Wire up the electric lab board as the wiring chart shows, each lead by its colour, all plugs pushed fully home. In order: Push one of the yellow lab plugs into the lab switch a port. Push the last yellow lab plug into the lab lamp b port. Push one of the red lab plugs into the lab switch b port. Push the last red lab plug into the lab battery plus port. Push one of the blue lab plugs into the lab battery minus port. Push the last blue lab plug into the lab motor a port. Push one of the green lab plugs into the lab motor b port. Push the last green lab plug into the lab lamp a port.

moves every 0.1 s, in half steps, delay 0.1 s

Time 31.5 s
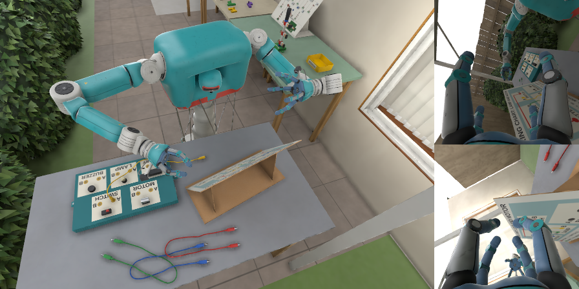C554 R481659337591516462531535589033t500476623i523500623m500523623r477500623e371639396 L562634403403507477481542589126t500573623i573500623m500427623r427500623e610675471

R532530592479450518500e506578499
R529544597477450520500
R524556595477450522500
R515570589478452526500
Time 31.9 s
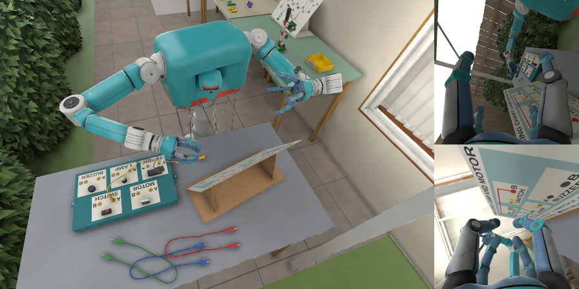C554 R488667358596526492493550586033t500476623i523500623m500523623r477500623e372654396 L562634403403507477481542589126t500573623i573500623m500427623r427500623e610675471

R506576582480456528500
R494584572479458532500
R485590565477460534500
R475592555478462536500
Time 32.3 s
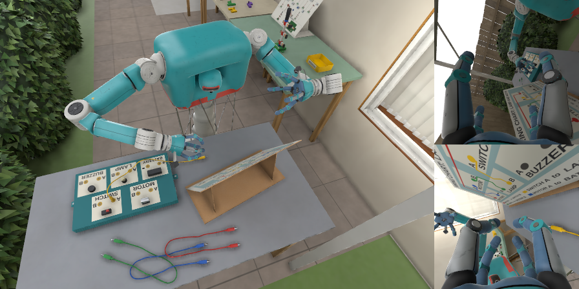C554 R488685375586547517455556569033t500476623i523500623m500523623r477500623e375659394 L562634403403507477481542589126t500573623i573500623m500427623r427500623e610675471

R463590545478464538500
R461572531480472536500
R465552518485480529500
R477526508491488516500
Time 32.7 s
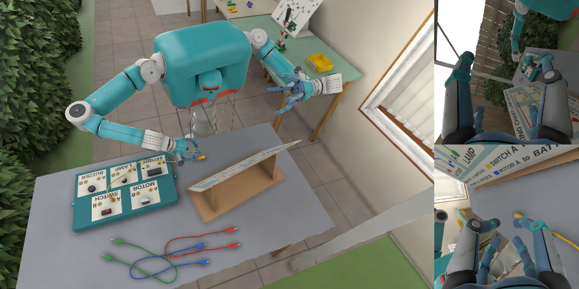C554 R481704384565571527427550547033t500476623i523500623m500523623r477500623e377658392 L562634403403507477481542589126t500573623i573500623m500427623r427500623e610675471

R490508502
hold
hold
hold
